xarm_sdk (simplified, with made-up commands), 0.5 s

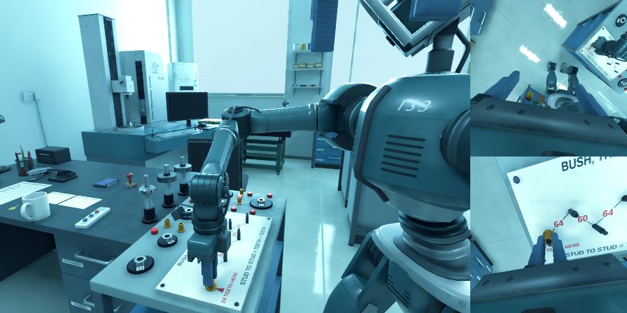R 448 -54 42, 0 0 -100, -43 -90 0, 15. L 341 239 492, 0 0 -100, 0 -100 0, 110. Base. Camera 462 427 445, -14 -96 -26, -99 14 0
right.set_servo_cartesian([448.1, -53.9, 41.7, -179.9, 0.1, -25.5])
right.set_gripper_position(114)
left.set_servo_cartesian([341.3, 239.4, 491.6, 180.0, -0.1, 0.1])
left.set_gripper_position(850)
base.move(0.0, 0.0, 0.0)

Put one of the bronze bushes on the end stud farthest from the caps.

right.set_servo_cartesian([448.1, -53.8, 42.7, -179.9, 0.1, -25.5])
right.set_gripper_position(230)
left.set_servo_cartesian([341.3, 239.8, 491.5, 180.0, 0.0, 0.1])
base.move(-0.1, -0.1, 0.0)
